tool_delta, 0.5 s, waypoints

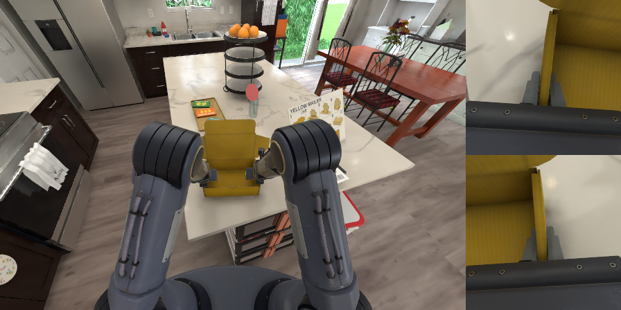R 109 656 497, -2 86 51, 100 0 3, 9. L -126 655 484, -4 86 51, 100 0 8, 11. Base. Head 0 46. Camera 683, 0 72 70, 100 0 0

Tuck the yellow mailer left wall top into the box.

R500496500501501500498 L496503508501502500497 B500500500 E500500
